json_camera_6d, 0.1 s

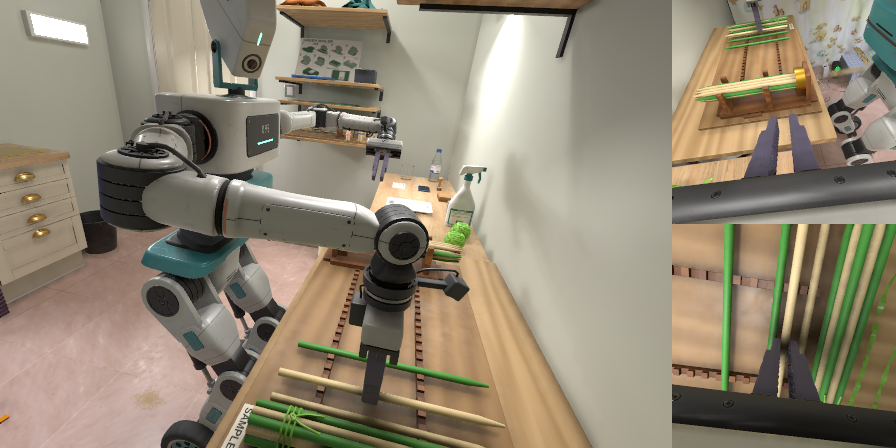R 54 250 481, -8 92 38, -21 35 -91, 11. L 145 -165 1100, -23 82 -53, -97 -16 18, 16. Base. Camera 467, 8 -92 -38
{"right": {"position": [0.054, 0.250, 0.481], "rotation": [0.974, 0.154, -0.168, -0.213, 0.352, -0.911], "gripper": 0.011}, "left": {"position": [0.145, -0.165, 1.100], "rotation": [-0.062, -0.552, -0.832, -0.971, -0.160, 0.178], "gripper": 0.016}, "base": [0.000, 0.000, 0.000]}

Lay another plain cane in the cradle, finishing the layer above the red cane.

{"right": {"position": [0.070, 0.216, 0.501], "rotation": [0.973, 0.155, -0.168, -0.214, 0.360, -0.908], "gripper": 0.008}, "left": {"position": [0.145, -0.165, 1.100], "rotation": [-0.062, -0.552, -0.832, -0.971, -0.160, 0.178], "gripper": 0.016}, "base": [0.000, 0.000, 0.000]}
